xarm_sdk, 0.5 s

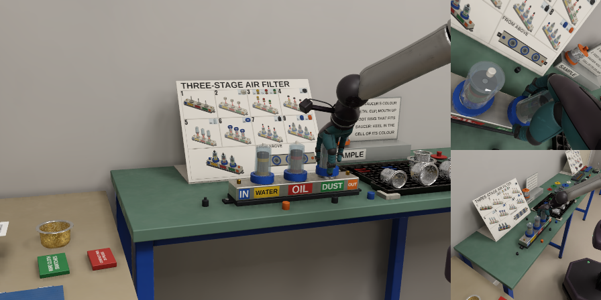R 512 187 73, 0 0 -100, 94 -33 0, 51, tips 15 16 124, 22 81 125, 4 82 125, -13 74 121, -28 77 109. Base. Camera -502 948 409, 88 -41 -23, -42 -91 2
arm.set_servo_cartesian([511.9, 186.8, 73.3, -179.8, -0.1, 70.8])
arm.set_gripper_position(449)
arm.move_thumb(15.4, 16.1, 124.1)
arm.move_index(21.8, 81.0, 125.2)
arm.move_middle(3.7, 82.5, 125.4)
arm.move_ring(-12.8, 74.3, 121.4)
arm.move_little(-27.7, 77.3, 109.1)
base.move(0.0, 0.0, 0.0)

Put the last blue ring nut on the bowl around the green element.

arm.set_servo_cartesian([514.8, 183.7, 72.3, -180.2, 0.2, 9.8])
arm.set_gripper_position(316)
arm.move_thumb(16.5, 36.0, 120.3)
arm.move_index(20.9, 67.7, 123.4)
arm.move_middle(4.6, 74.4, 123.6)
arm.move_ring(-12.7, 73.1, 121.3)
arm.move_little(-27.6, 77.4, 109.1)
base.move(0.1, 0.1, 0.0)
